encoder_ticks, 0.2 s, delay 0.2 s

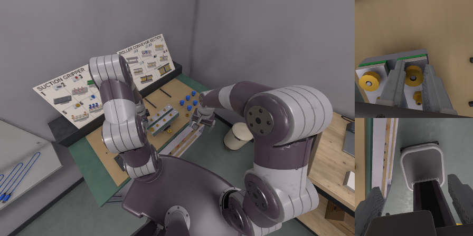R joints -38 18 11 109 0 43 38, 348 36 1062, 0 0 -100, 0 -100 0, 94. L joints 39 12 35 112 0 21 -81, 296 377 965, -1 0 -100, 67 74 -1, 26. Torso joints 766. Base. Camera 6 29 1629, 51 21 -83, 38 -92 0
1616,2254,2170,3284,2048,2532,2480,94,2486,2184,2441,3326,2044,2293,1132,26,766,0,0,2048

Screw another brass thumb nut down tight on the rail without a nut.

1616,2254,2170,3284,2048,2532,2480,94,2487,2193,2437,3317,2053,2297,540,17,766,0,0,2048
